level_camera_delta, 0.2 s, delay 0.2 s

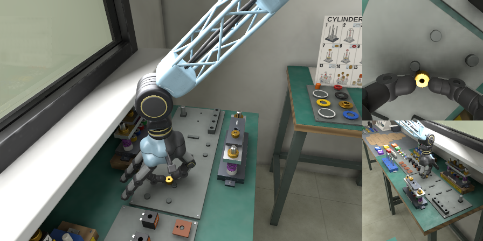R -73 544 450, 1 100 0, -97 1 -25, 15, tips 0 -21 159, 30 124 157, 0 17 161, -30 125 157. Camera 561, -4 60 80, 100 7 0

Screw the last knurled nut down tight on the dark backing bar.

R502494502500500500485t500508495i500488509m500487492r500489509
